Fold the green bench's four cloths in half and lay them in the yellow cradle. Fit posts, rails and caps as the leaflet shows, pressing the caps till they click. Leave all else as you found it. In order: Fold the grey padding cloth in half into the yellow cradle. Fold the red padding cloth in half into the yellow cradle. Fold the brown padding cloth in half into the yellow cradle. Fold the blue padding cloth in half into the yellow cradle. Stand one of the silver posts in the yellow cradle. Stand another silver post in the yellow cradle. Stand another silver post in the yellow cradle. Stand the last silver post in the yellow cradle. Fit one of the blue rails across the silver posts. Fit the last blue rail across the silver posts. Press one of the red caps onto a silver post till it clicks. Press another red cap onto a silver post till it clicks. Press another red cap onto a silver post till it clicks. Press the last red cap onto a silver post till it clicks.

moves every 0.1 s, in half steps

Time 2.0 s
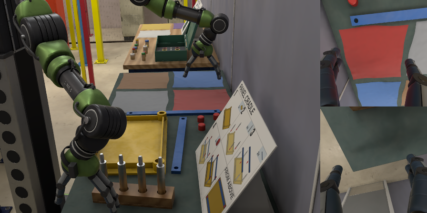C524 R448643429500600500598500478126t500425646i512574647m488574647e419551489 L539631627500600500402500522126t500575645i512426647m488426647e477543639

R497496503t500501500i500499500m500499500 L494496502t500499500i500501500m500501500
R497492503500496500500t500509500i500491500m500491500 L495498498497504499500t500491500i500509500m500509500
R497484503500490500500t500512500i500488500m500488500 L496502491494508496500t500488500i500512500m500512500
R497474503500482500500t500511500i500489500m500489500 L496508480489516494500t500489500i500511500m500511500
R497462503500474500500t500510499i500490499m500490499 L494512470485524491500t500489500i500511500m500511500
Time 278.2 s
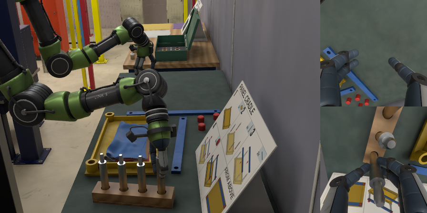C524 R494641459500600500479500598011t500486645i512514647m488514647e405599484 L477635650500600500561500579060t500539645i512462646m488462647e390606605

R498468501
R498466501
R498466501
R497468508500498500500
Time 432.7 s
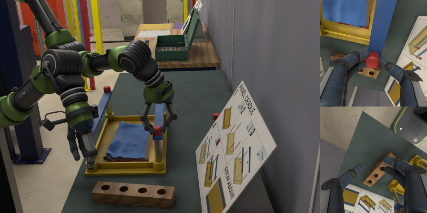C524 R448619441500600500446500584041t500470645i512529647m488529646e370608485 L492629498494600494599507508016t500516644i512485646m488482646e415587557

hold
hold
L498496501
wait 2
L499494503
L499492503
hold
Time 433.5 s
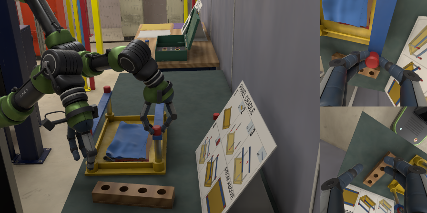C524 R448619441500600500446500584041t500470645i512529647m488529646e370608485 L492629498494600495599507508016t500516644i512484646m488482646e415587557

hold
L497494503
hold
hold
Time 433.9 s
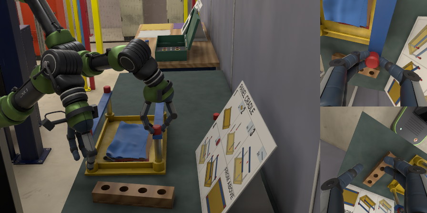C524 R448619441500600500446500584041t500470645i512529647m488529646e370608485 L492628498494600494599507508016t500516644i512484646m488482646e415587558

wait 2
L498500501
L498504501
hold
Lt500484493i500514494m500515494
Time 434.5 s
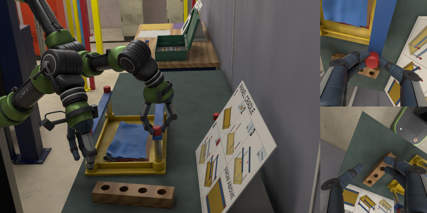C524 R448619441500600500446500584041t500470645i512529647m488529646e370608485 L492629498494600494599507508016t500516644i512484646m488482646e415587557

Lt500494498i500505498m500505498
Lt500501500i500499500m500499500
Lt500502500i500498500m500498500
Lt500503500i500497500m500497500
L497500503t500503500i500496500m500496500
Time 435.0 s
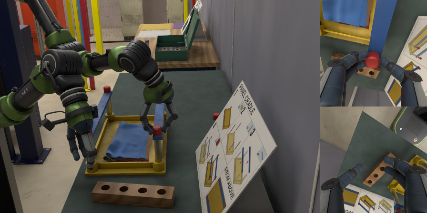C524 R448619442500600500446500584041t500470645i512529647m488529646e370608485 L492629498494600494599507508023t500520644i512481646m488479647e415587557

Lt500503500
Li500496500
Lt500504501i500494500m500496500
Lt500508501i500492500m500494500
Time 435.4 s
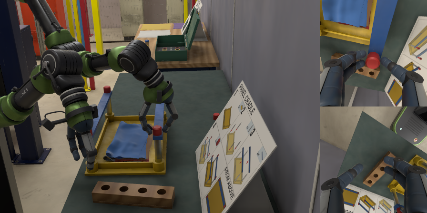C524 R448619442500600500446500584041t500470645i512529647m488529646e370608485 L492629498494600494599507508031t500524644i512476646m488475647e415587558

hold
Lt500506501
hold
Li500499500m500499500
L499496503
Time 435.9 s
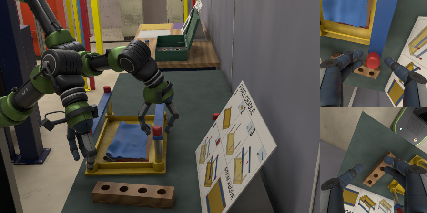C524 R448619441500600500446500584041t500470645i512529647m488529646e370608485 L492629498494600495599507508043t500531646i512471646m488470647e415587558

L499482503
L498466501
L498452501
L496446502
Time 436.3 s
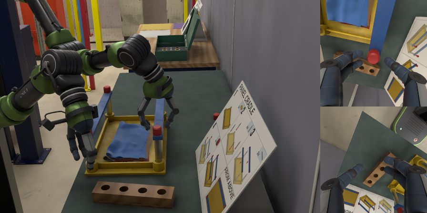C524 R448619442500600500446500584041t500470645i512529647m488529646e370608485 L492624498494600494600506508043t500531646i512471646m488470647e415586557

L497460503
L497476503
hold
hold
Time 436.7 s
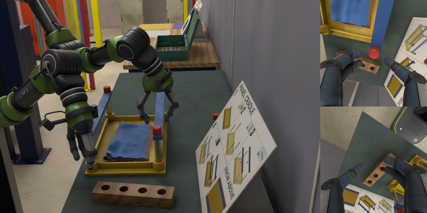C524 R448619442500600500446500584041t500470645i512529647m488529646e370608485 L492620498494600494600507507043t500531646i512471646m488470647e416586556

hold
L503498518502498499500
L510496535503496497500
L519494561506494493500
R499498503 L528494582508492492500
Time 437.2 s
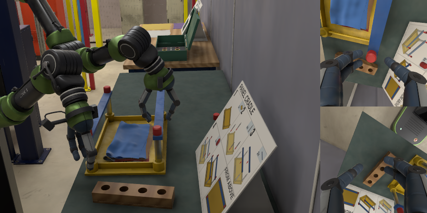C524 R448619441500600500446500584041t500470645i512529647m488529646e370608485 L493620502495600496599505509043t500531646i512471646m488470647e416587558

L536494600508492492500
L542494610508490492500
L549496616505488496500
L552498617503488497500
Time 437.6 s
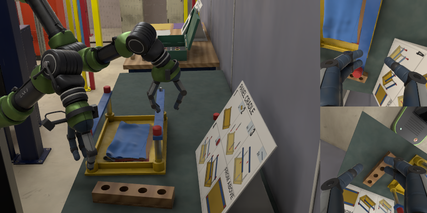C524 R448619442500600500446500584041t500470645i512529647m488529646e370608485 L501619519500600500599500515043t500531646i512471646m488470647e417590565

L556500617502488499500
L560500616500486500500
L562500615500486500500
L565502612500486500500
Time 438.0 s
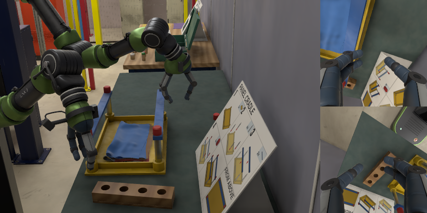C524 R448619442500600500446500584041t500470645i512529647m488529646e370608485 L510619536499600500598500522043t500531646i512471646m488470647e421590572

L566504611502488499500
L568504610502486499500
L568504610501486497500
L569504608499486498500
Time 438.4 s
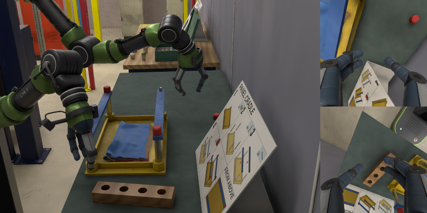C524 R448619442500600500446500584041t500470645i512529647m488529646e370608485 L521620555499600501596501529043t500531646i512471646m488470647e427587579

L570508605499488498500
L573510602500488500500
L575514601500490500500
L576518598501490497500
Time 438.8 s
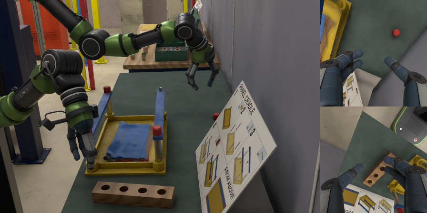C524 R448619442500600500446500584041t500470645i512529647m488529646e370608485 L534622572499600500593501536043t500531646i512471646m488470647e436581585

L573520591501490497500
L567520582501490497500
L556516565499492498500
L543514549499494498500
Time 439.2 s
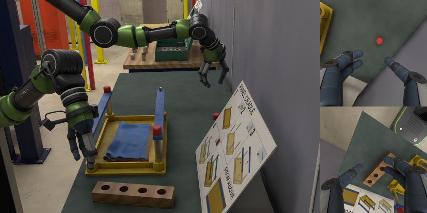C524 R448619442500600500446500584041t500470645i512529647m488529646e370608485 L546625587499600500591501541043t500531646i512471646m488470647e446571590

L525508529
hold
hold
hold
hold
